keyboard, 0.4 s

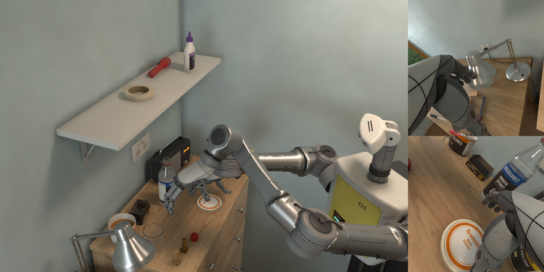R 53 1161 1471, -3 100 0, -100 -3 -7, 104, tips 6 -38 116, 25 136 118, 6 139 117, -11 137 114. L -33 789 975, 0 100 0, 92 0 38, 104, tips 9 10 133, 25 -112 135, 7 -113 135, -11 -113 131. Camera 1211, 1 50 87, 100 -2 0

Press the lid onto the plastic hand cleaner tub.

R> f30 thumb 0 5 6 index 0 -2 1 middle 0 -5 4 ring 0 -2 1
